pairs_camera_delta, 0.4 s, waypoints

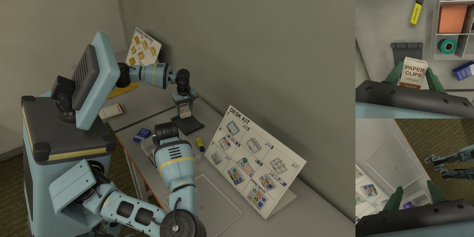R -23 206 962, 6 76 64, -98 17 -11, 63. L 39 -43 1405, 6 76 65, -95 24 -19, 58. Base. Camera 1012, -6 -76 -65

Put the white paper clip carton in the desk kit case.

R: position x=+4 y=-1 z=+3 rotation rx=-0.2 ry=-0.1 rz=+0.2 | L: position x=+3 y=+1 z=+4 rotation rx=-0.1 ry=-0.2 rz=+0.2 grip=-10 | base forward=+3 left=+0 turn_left=+0.0
